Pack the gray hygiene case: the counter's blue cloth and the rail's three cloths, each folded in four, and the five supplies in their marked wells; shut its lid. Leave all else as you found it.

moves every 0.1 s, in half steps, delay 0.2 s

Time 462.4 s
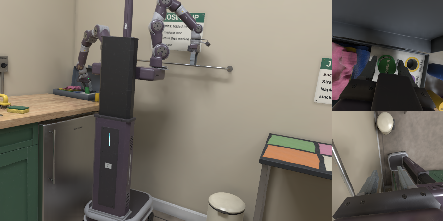C510 R548500709500600500470500405053e491405698 L338570827519589541591500459059e354460775

L498454487
L498458487
L497472492
hold
hold
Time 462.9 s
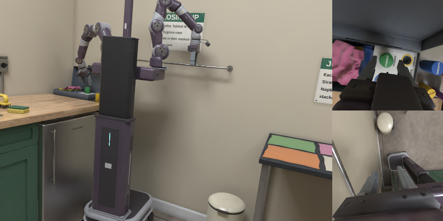C510 R548500709500600500470500405053e491405698 L337559824518589542591501459059e356452771

hold
hold
L516492490
L533486481500500500503
L551480472
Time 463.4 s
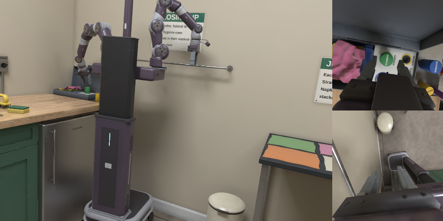C510 R548500709500600500470500405053e491405698 L337558823519589541591500459059e356451771

L565480466
L571482463e536466483
Re502500501 L572488461e535468484
Re500500500 L569494462e536478483
L569500462
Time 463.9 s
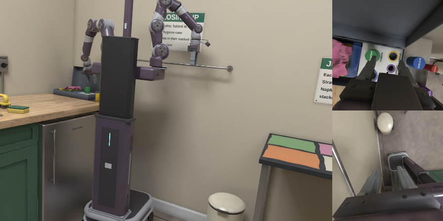C510 R548500709500600500470500405053e492405698 L353554815518589542591501459062e365442766

L569506464
L569514462
L568520461
L566524464
L553524471
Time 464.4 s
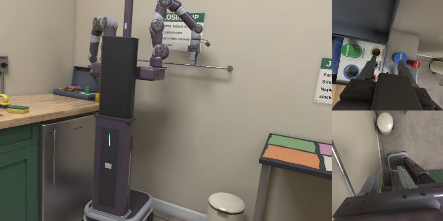C510 R548500709500600500470500405053e491405698 L371557806518589542591501459062e376441760

L538520479
L520512488
hold
hold
hold
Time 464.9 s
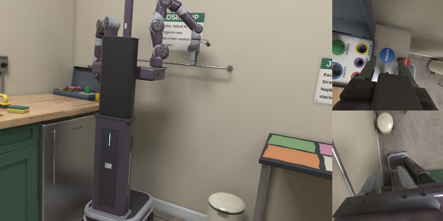C510 R548500709500600500470500405053e491405698 L379561801518589542591500459062e382445757

hold
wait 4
L500506504
L503514508
L506522510
L505528512
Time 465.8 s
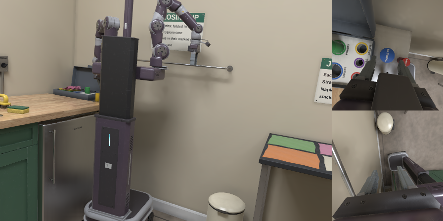C510 R548500708500600500470500405053e491405698 L379562802519589542591500459062e381446758

L506530514
L506532514
L506532514e496528525
L506530514e493522530
L505524512e497518523
